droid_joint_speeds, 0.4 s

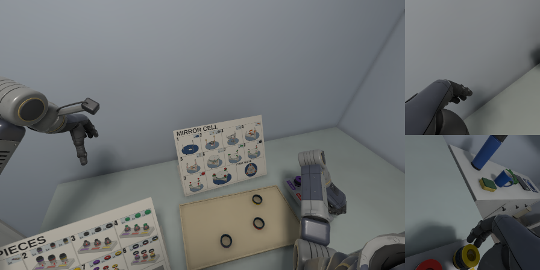R joints 45 33 -13 67 -31 -106 95, 357 -567 68, 0 0 -100, -73 -68 0, 40, tips 14 20 124, 24 75 125, 6 74 125, -10 42 57, -22 41 52. L joints 39 77 -52 92 51 -98 34, 568 210 365, 0 0 -100, -100 0 0, 96, tips 15 12 123, 21 -106 124, 4 -106 125, -13 -107 122, -28 -104 102. Torso joints 684. Base. Camera 117 -21 716, 75 -19 -63, -24 -97 0

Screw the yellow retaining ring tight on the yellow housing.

[0.35, -0.50, -0.20, 0.72, 0.15, 0.74, -1.37, 0.56, 0.001, -0.003, 0.000, 0.000, 0.000, 0.000, 0.000, 0.004, 0.003, 0.000, 0.001, 0.007, -0.001, -0.001, 0.007, 0.00, 0.00, 0.00, 0.00, 0.00, 0.00, 0.00, 0.00, 0.000, 0.000, 0.000, 0.000, 0.000, 0.000, 0.000, 0.000, 0.000, 0.000, 0.000, 0.000, 0.000, 0.000, 0.000, 0.000, 0.000, 0.000, 0.000]
